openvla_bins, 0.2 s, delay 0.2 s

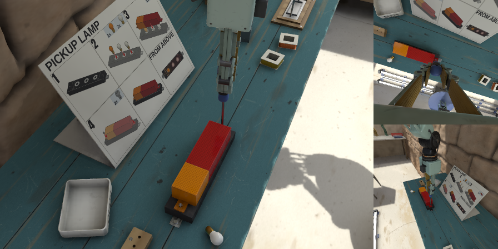R 88 -104 888, 0 67 75, 24 -72 65, 30. Camera 801, 0 -67 -75

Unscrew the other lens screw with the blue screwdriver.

128 128 128 128 170 175 0
